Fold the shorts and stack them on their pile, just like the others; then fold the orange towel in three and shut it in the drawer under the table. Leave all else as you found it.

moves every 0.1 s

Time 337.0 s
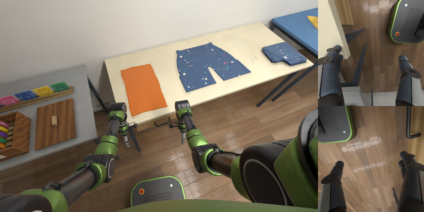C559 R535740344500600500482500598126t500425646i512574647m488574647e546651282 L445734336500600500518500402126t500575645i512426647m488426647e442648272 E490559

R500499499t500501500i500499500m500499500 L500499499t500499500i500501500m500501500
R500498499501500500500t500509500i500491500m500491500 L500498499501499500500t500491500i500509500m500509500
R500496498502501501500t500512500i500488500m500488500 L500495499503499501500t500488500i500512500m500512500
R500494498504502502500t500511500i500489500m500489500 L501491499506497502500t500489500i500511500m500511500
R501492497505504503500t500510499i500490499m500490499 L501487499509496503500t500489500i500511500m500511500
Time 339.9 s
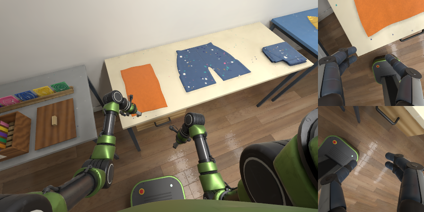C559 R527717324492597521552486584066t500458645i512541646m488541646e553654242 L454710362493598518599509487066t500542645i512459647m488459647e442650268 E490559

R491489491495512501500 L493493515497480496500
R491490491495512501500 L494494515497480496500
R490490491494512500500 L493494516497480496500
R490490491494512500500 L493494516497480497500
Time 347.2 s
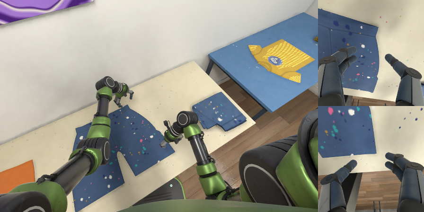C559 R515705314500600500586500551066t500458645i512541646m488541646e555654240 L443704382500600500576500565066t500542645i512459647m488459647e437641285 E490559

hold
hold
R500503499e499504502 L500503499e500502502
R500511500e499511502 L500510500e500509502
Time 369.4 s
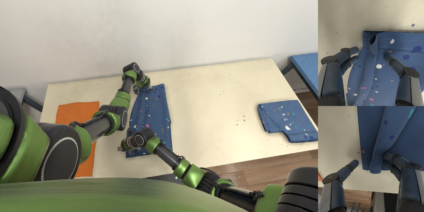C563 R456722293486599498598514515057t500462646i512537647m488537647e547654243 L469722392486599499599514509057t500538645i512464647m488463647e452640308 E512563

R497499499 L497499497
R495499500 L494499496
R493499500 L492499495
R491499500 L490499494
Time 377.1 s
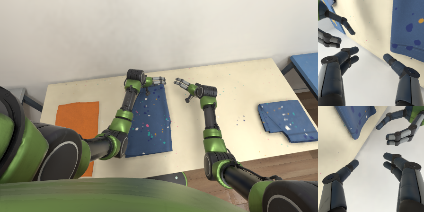C563 R530692387432536564445417488057t500462646i512536647m488537647e556650263 L500695391576557532436573521057t500538645i512464647m488463647e452650284 E512563

R505506496504484484500 L512504490507520510500
R505506496504484483500 L510504491507519510500
R505507496504484483500 L510504492507519510500
R505507496504484483500 L509504492507520510500
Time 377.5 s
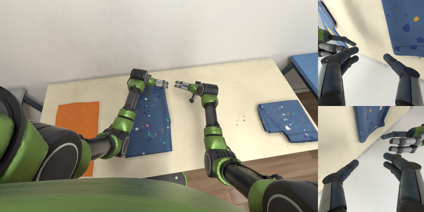C563 R532695386429547552434430473057t500462646i512536647m488537647e556650265 L504697388574564519435563542057t500538645i512464647m488463647e453650285 E512563

R506508495503484483500 L509504493507520510500
R506507495503483483500 L508505493507520511500
R506508496503483483500 L507505493507519511500
R505507496503483483500 L507505494507519511500
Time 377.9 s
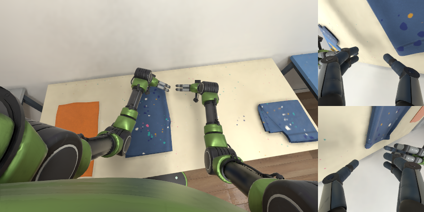C563 R534698385430559540428446456057t500462646i512536647m488537647e557649268 L507699385569572508440551561057t500538645i512464647m488463647e455649287 E512563

R505508496502484483500 L506505495507519511500
R506507496502484483500 L506505496507519511500
R506507497502483483500 L505505497507519512500
R507506497501483483500 L504504498507519512500
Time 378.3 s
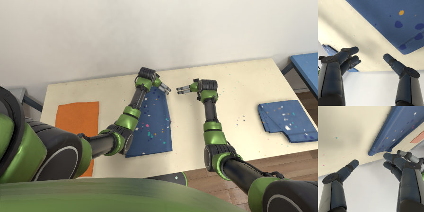C563 R536701384437572529429461441057t500462646i512536647m488537647e556648270 L508702384559581499449538577057t500538645i512464647m488463647e457649288 E512563

R507506497501483483500 L504504498507519512500
R507506497501483483500 L504504499507519512500
R507505497501483483500 L504504500506519512500
R507505498501483483500 L504503501506519512500
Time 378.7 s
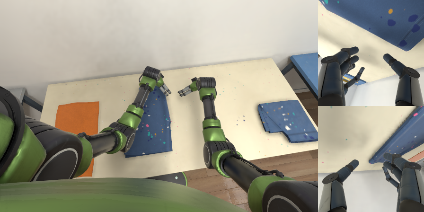C563 R539703383448583518436476427057t500462646i512536647m488537647e556647273 L509703384546588494464525590057t500538645i512464647m488463647e459648290 E512563

R507504499500483483500 L503503503507519512500
R508504499500483483500 L503503503507518512500
R508502500500483482500 L503502504507518513500
R508501500500484482500 L503501505507518513500
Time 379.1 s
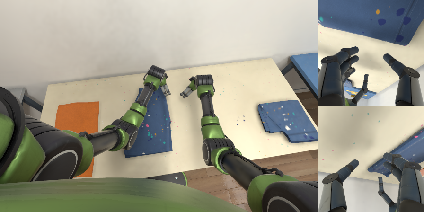C563 R542705382463592509448488415057t500462646i512536647m488537647e555645275 L510705385531595492482514597057t500538645i512464647m488463647e462646292 E512563

R508500501500484482500 L503501506506518513500
R508500501500483482500 L503500507507518513500
R508499502499483483500 L503499508507518513500
R508498503499484483500 L503498508507518513500
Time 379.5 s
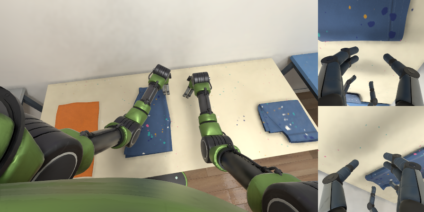C563 R545706383482598503464496407057t500462646i512536647m488537647e553644278 L511705388515599495501505600057t500538645i512464647m488463647e465645295 E512563

R507497503499485484500 L503498508506516512500
R506497502499487486500 L503498508505514511500
R505497502499490489500 L502498506504511508500
R504497502500493492500 L502498504503508506500
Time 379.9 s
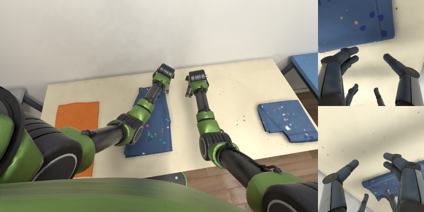C563 R548705384497600500478499402057t500462646i512536647m488537647e552643280 L511705391502600499517501599057t500538645i512464647m488463647e467643297 E512563

L501498502
R500498499500498498500
hold
hold
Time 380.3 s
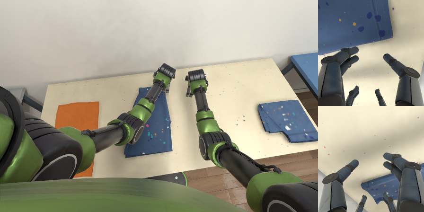C563 R548705384500600500480500402057t500462646i512536647m488537647e551643281 L511705392500600500520500598057t500538645i512464647m488463647e468643298 E512563

R500499499
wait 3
R499499499
hold
hold
B501499504
B503496516
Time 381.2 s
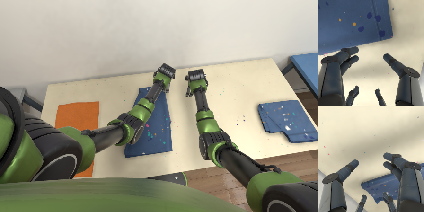C563 R548705384500600500480500402057t500462646i512536647m488537647e552643281 L511705392500600500519500598057t500538645i512464647m488463647e468643298 E512563

B506492533
B509488549
B512485560
B514484567
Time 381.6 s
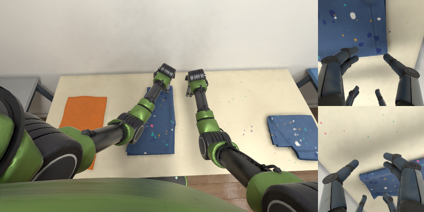C563 R548704385500600500480500402057t500462646i512536647m488537647e552643281 L512705392500600500519500598057t500538645i512464647m488463647e468643298 E512563

B514484568
B512485563
B510487553
B507491539
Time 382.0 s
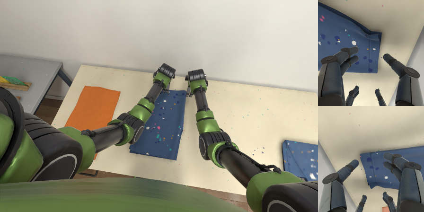C563 R548705384500600500480500402057t500462646i512536647m488537647e551643280 L511705391500600500519500598057t500538645i512464647m488463647e468643297 E512563

B504495522
hold
hold
hold
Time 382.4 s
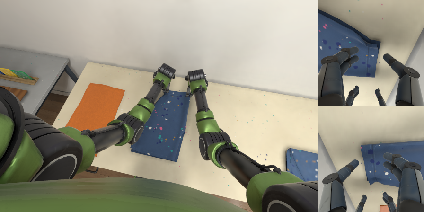C563 R548705384500600500480500402057t500462646i512536647m488537647e551643280 L511705391500600500519500598057t500538645i512464647m488463647e468643297 E512563

hold
hold
E492500
E474500
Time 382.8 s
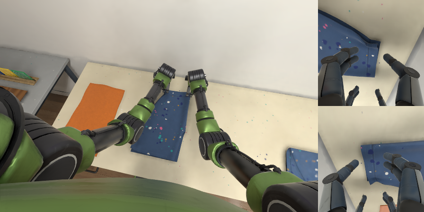C563 R547705385500600500481500402057t500462646i512536647m488537647e551643281 L510705392500600500519500598057t500538645i512464647m488463647e468643297 E511563

E456500
E452500
E466500
hold
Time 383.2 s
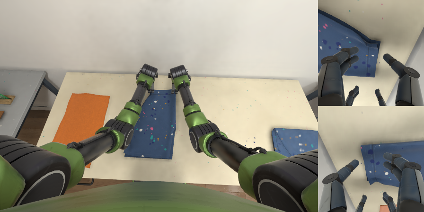C563 R521705391500600500498500400057t500462646i512536647m488537647e543643289 L483705391500600500502500600057t500538645i512464647m488463647e457643291 E501563

hold
hold
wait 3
R500501499 L501501499
R500504500 L502504500
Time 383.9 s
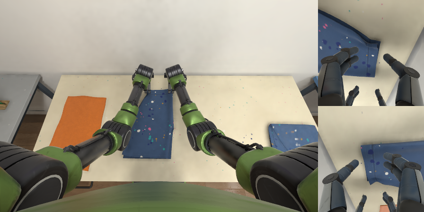C563 R517705391500600500500500400057t500462646i512536647m488537647e541643290 L480705391500600500499500600057t500538645i512464647m488463647e456643290 E500563

R500508501499500500500 L503508501499500500500
R500511502498500500500 L504511502498500500500
R500514502498500500500 L505514502
R500517503498500500500 L506516503498500500500
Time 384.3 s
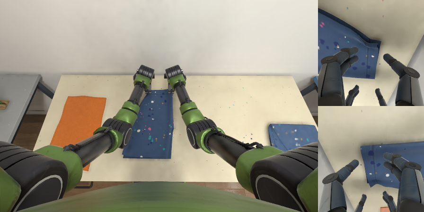C563 R517708392500600498500498400057t500462646i512536647m488537647e541641292 L481708392500600498500502600057t500538645i512464647m488463647e457641293 E500563

R500518503498500500500 L506517503498500500500
R500518502497500500500 L505518502497501500500
R499518502 L504518502
R499517502498500500500 L503517501498500500500
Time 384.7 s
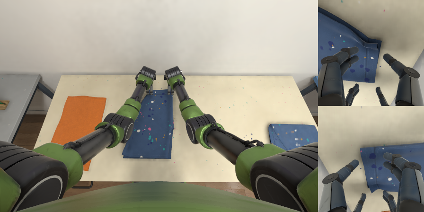C563 R517715393500600495500495400057t500462646i512536647m488537647e540639297 L483715393500600495500505600057t500538645i512464647m488463647e459638297 E500563

R499517501 L502517501
R499516501 L501516501499500500500
R499516500 L500516501
R499515500 L500515500
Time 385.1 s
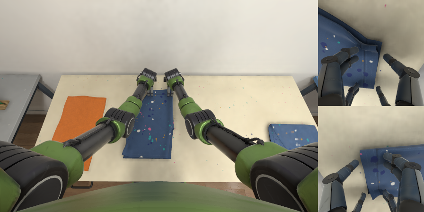C563 R517721394500600494500494400057t500462646i512536647m488537647e539636300 L484721394500600493500507600057t500538645i512464647m488463647e460635301 E500563

R499513500 L499514499
R499511499 L499511499
R499508499 L499508499
R499506498 L499505499
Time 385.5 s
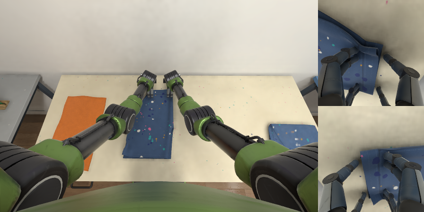C563 R516725394500600494500494400058t500462646i512537647m488537647e538634303 L483725394500600493500507600057t500538645i512464647m488463647e461633304 E500563

R500504498
hold
Rm500499499
Lm500501500
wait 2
R501502497t500505500i500495500m500495500 L500502497t500495500i500505500m500505500
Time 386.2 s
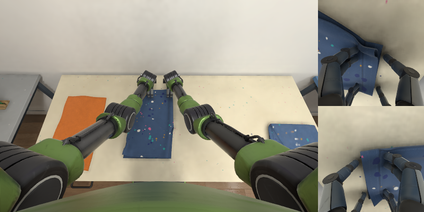C563 R516726395500600494500494400057t500463645i512537646m488537646e538633305 L483726395500600494500506600057t500537645i512464647m488463646e461632305 E500563

R501502496 L500502496
R501502494499500500500t500505500 L500502494i500505500m500505500
R501502493t500505500i500495500m500495500 L499502493499500500500t500495500i500505500m500505500
R501502493499500500500t500505500i500495500 L499502493t500495500i500505500m500505500
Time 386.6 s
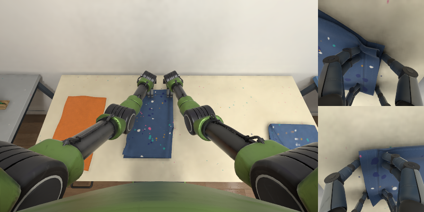C563 R516725394500600493500493400048t500467645i512533646m488532646e538634303 L483726394500600494500506600049t500533645i512468647m488468646e461633304 E500563

R500503494499500500500t500505500i500496500m500496500 L499502493498500500500i500505500m500505500
R500503494498500500500t500505500i500496500m500496500 L500502493t500495500i500505500m500505500
R501502493t500505500i500496501m500496501 L500502493498500500500t500495500i500505500m500505500
R501503492498500500500t500505500i500496501m500496501 L499502493498500500500i500505500m500505500
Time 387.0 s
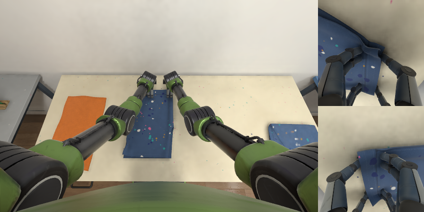C563 R516725393500600492500492400039t500472645i512528646m488528646e538634303 L484726392500600493500507600039t500529645i512473647m488473646e461634303 E500563

R501503492498500500500t500505500i500496500m500496500 L499502493498500500500t500495500i500505500m500505500
R501503493498500500500t500505500i500495500m500495500 L499502493498500500500i500505500m500505500
R501503493498500500500t500505500i500495500m500495500 L500502493497500500500t500495500i500505500m500505500
R501502493497500500500t500505500m500495500 L500502493i500505500m500505500
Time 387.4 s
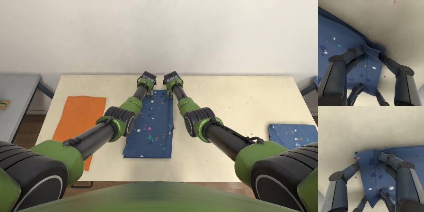C563 R516725391500600491500491400030t500477645i512523646m488523647e538635302 L483726391500600491500509600030t500525645i512478647m488477647e460634302 E500563

R501502492t500505500i500496500m500495500 L499502493497500500500t500495500i500505500m500505500
R501502493497500500500t500505500i500496500m500495500 L499502493497500500500t500496500i500505500m500505500
R501503493t500505500i500496501m500495500 L499502493t500496500i500505500m500505500
R500502493497500500500t500505500i500496501m500495500 L499502493497500500500t500496500i500505500m500505500
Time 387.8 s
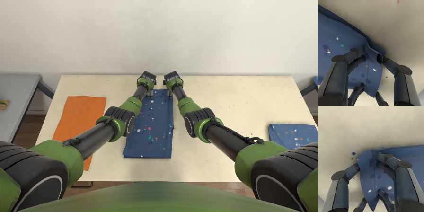C563 R516725390500599488500488401020t500481646i512519646m488518647e538635301 L484726390500599488500512599022t500521645i512483647m488482647e460635302 E500563

Rt500505500i500496501m500495500 L499502493t500496500i500505500m500505500
Rt500505500i500495500m500495500 Lt500496500i500505500m500505500
R501503496t500506500i500495500m500495500 Lt500496500i500505500m500505500
Rt500506500i500495500m500494500 Lt500496500i500505500m500505500
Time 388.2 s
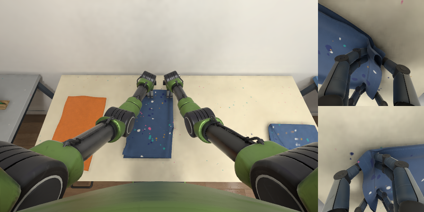C563 R516725389500599487500487401013t500485646i512515647m488515647e538635302 L483726389501599487500513599013t500517645i512488647m488487647e460635302 E500563

Rt500502499i500494499m500494499 Lt500496500i500506500m500506500
R501503497i500494499m500493499 Lt500495500i500506499
Ri500498499m500492499 Lt500495500i500507499m500506499
Rm500498499 Lt500495500i500507499m500504499
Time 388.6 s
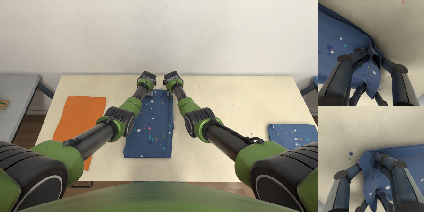C563 R516725389500599486500486401012t500484646i512513647m488512648e538635302 L483725389501599486500514599007t500514646i512491647m488489647e460635302 E500563

Rt500514494i500490496m500490495 Lt500499500i500507499m500502499
Rt500525487i500482492m500481490 Lt500488495i500511495m500511496
Rt500532481i500475488m500475487 Lt500477488i500520490m500520491
Rt500529483 Lt500469481i500526485m500527486
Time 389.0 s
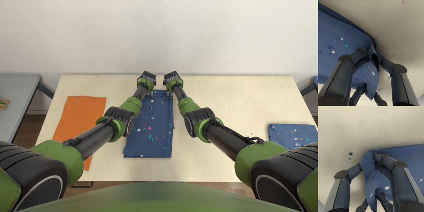C563 R516725389500599486500486401004t500489644i512511645m488510646e538635302 L483725389500599486500514599002t500511645i512493647m488492647e460635302 E500563

Rt500527484i500477489
Lm500524487
Lt500472483
L499502499
R501501498 L499500499
R501498498501500499500 L499497498501500500500
R501495498502500499500 L499494498502500500500
